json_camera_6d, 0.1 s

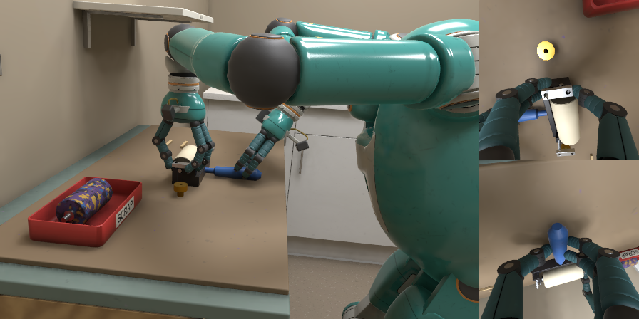R 9 19 896, -60 79 10, -7 7 -99, 18, tips 0 -19 144, 12 19 146, -12 15 145. L -117 8 830, -6 96 28, -95 -14 26, 36, tips 0 27 145, 12 -19 145, -12 -32 147. Base. Camera 309, 7 -96 -29
{"right": {"position": [0.009, 0.019, 0.896], "rotation": [0.793, 0.609, -0.013, -0.071, 0.072, -0.995], "gripper": 0.018, "thumb": [0.000, -0.019, 0.144], "index": [0.012, 0.019, 0.146], "middle": [-0.012, 0.015, 0.145]}, "left": {"position": [-0.117, 0.008, 0.830], "rotation": [-0.291, 0.254, -0.922, -0.955, -0.136, 0.264], "gripper": 0.036, "thumb": [0.000, 0.027, 0.145], "index": [0.012, -0.019, 0.145], "middle": [-0.012, -0.032, 0.147]}, "base": [0.000, 0.000, 0.000]}

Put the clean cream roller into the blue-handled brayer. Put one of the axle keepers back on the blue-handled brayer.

{"right": {"position": [0.009, 0.019, 0.896], "rotation": [0.794, 0.608, -0.012, -0.071, 0.072, -0.995], "gripper": 0.004, "thumb": [0.000, -0.010, 0.141], "index": [0.012, 0.010, 0.143], "middle": [-0.012, 0.010, 0.143]}, "left": {"position": [-0.117, 0.008, 0.830], "rotation": [-0.291, 0.254, -0.923, -0.955, -0.137, 0.263], "gripper": 0.038, "thumb": [0.000, 0.029, 0.145], "index": [0.012, -0.021, 0.145], "middle": [-0.012, -0.033, 0.147]}, "base": [0.000, 0.000, 0.000]}
